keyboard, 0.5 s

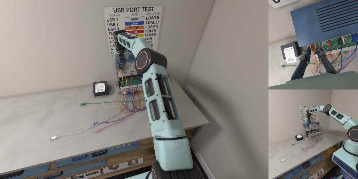R -101 481 785, -7 95 31, 97 0 24, 23. Base. Camera 1555, 0 67 74, 100 0 0

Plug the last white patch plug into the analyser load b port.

> a21 r26 s36 q6
